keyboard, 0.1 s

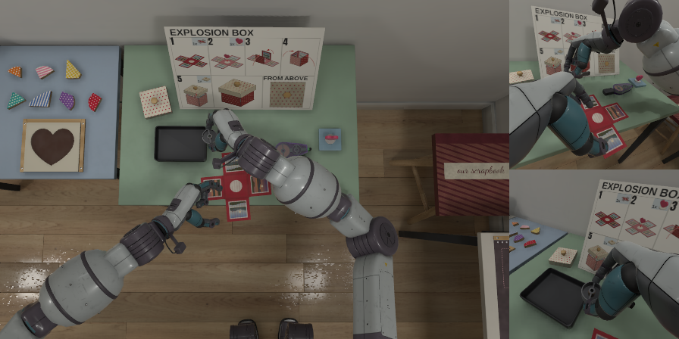R -127 1221 246, -45 89 -7, -16 0 99, 22, tips 22 27 153, 23 85 155, 9 56 79. L -112 1215 42, 63 78 -5, -9 1 -100, 49, tips 22 -11 153, 21 -105 154, 9 -54 93. Base. Camera 1317, 0 99 12, 100 0 0

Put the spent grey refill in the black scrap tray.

R> a22 f1 s2 x15 thumb 1 1 -1 index 1 -2 -1 L> a2 s2
